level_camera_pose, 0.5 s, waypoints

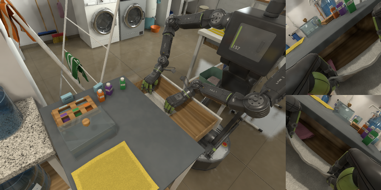R 94 723 776, -10 96 -26, -67 -26 -70, 0, tips 16 34 123, 22 48 125, 4 44 124, -12 47 122, -27 86 110. L 187 721 631, -28 96 -3, 87 27 42, 0, tips 14 -38 124, 21 -51 126, 2 -48 124, -13 -47 122, -28 -49 110. Base. Camera 1495, 4 70 72, 100 -6 0
R523681444490596474433474430000t500500500i500500500m500500500r500500500l500500500 L547680408472596497587527542000t500500500i500500500m500500500r500500500l500500500 B500500500

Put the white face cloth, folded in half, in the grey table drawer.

R529685448497598479431483429000t504533484i496480489m502492495r500501500 L552685412479598503588518543000t506462479i497524488m503509495l500499500
